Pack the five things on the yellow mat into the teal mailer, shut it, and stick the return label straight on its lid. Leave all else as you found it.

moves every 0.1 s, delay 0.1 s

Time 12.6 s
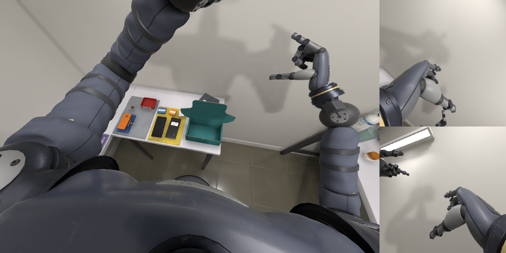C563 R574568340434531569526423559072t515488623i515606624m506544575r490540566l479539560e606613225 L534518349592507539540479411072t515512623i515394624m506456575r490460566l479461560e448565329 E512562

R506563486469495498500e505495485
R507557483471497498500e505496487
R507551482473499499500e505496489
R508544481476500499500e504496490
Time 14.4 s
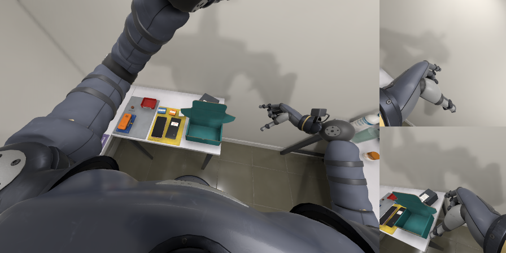C563 R581620321431571514520500598072t515488623i515606624m506544575r490540566l479539560e609610213 L534518348592509538539480410072t515512623i515394624m506456575r490460566l479461560e448565329 E512562

L497499493503504506500e509510497
L495500493503505508500e510512496
L494501492504505509500e510514496
L492503493505505510500e513517494
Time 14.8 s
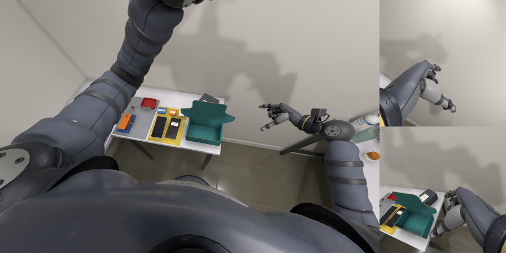C563 R581620321431571514520500598072t515488623i515606624m506544575r490540566l479539560e609610213 L532518345593517533535489407072t515512623i515394624m506456575r490460566l479461560e452570328 E512562

L489506495505505511500e514520492
L485511498504505511500e514524489
L480520505502504512500e513532485
L474534515498500511500e510540480
